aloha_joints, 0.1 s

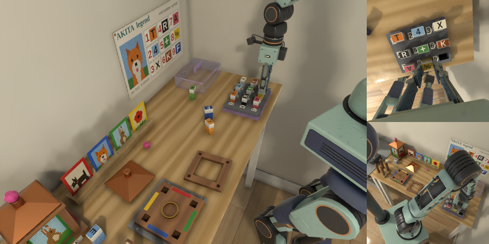R joints 12 31 7 127 -9 23 -28, 406 -38 84, 0 0 -100, 49 -87 0, 31. Torso joints 406. Base. Camera -118 617 642, 65 -35 -68, -53 -85 -6
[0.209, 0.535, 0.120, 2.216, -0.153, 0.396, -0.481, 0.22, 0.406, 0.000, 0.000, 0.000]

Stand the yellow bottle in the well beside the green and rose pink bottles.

[0.206, 0.548, 0.116, 2.216, -0.156, 0.382, -0.478, 0.19, 0.406, 0.000, 0.000, 0.000]
